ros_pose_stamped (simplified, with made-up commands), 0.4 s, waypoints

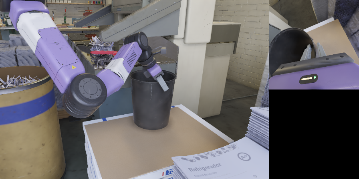R 824 -150 842, 58 -8 -81, -36 -92 -16, 26. Camera 162 -736 1158, 60 72 -36, 77 -64 0
pose: {position: {x: 0.8245, y: -0.1501, z: 0.8424}, orientation: {x: -0.930, y: 0.202, z: -0.308, w: 0.021}}
gripper: {position: 0.0256}

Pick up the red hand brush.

pose: {position: {x: 0.8247, y: -0.1503, z: 0.8440}, orientation: {x: -0.930, y: 0.202, z: -0.307, w: 0.022}}
gripper: {position: 0.0421}
